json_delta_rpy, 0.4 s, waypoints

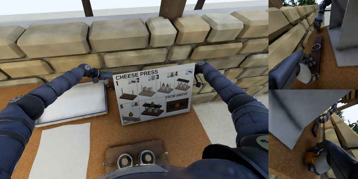R 626 -384 26, 50 6 -86, 8 99 12, 39, tips 15 21 124, 21 74 125, 4 76 126, -13 70 122, -27 72 109. L 619 36 33, -15 -19 -97, -43 90 -11, 30, tips 14 -23 125, 21 -68 125, 4 -68 125, -12 -73 122, -27 -71 109. Base. Camera 121 -15 645, 58 -11 -81, -19 -98 0

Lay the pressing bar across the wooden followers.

{"right": {"position": {"x": 0.6, "y": 1.1, "z": -0.1}, "grip": 0.25, "thumb": {"thumb_x": 1.9, "thumb_y": 18.0, "thumb_z": -3.8}, "index": {"index_x": -1.1, "index_y": -12.1, "index_z": -1.9}, "middle": {"middle_x": 0.5, "middle_y": -9.3, "middle_z": -1.8}, "ring": {"ring_x": 0.0, "ring_y": -2.0, "ring_z": 0.0}, "little": {"little_x": 0.0, "little_y": -2.0, "little_z": 0.0}}, "left": {"position": {"x": 2.8, "y": 7.8, "z": 21.5}, "rotation": {"roll": 0.3, "pitch": 0.9, "yaw": 4.4}, "grip": 0.58, "thumb": {"thumb_x": 1.0, "thumb_y": 14.9, "thumb_z": -0.6}, "index": {"index_x": 0.0, "index_y": -17.0, "index_z": 0.0}, "middle": {"middle_x": 0.0, "middle_y": -16.9, "middle_z": 0.0}, "ring": {"ring_x": -0.9, "ring_y": -11.6, "ring_z": -0.4}, "little": {"little_x": 0.0, "little_y": -15.4, "little_z": 0.0}}, "base": {"forward": 0.0, "left": 0.0, "turn_left": 0.1}}
